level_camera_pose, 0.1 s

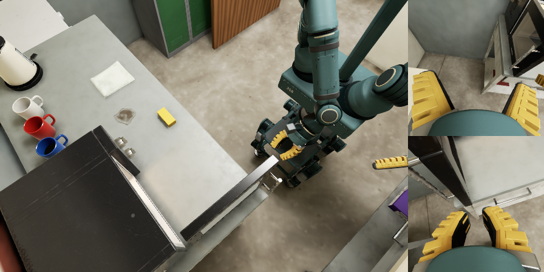R 221 785 315, -59 73 -33, -49 0 87, 23. L 469 656 158, -63 57 -53, -64 0 77, 87. Camera 950, -5 90 43, 100 5 0
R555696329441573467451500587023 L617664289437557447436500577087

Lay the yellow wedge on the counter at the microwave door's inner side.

R549697334447574459438500579021
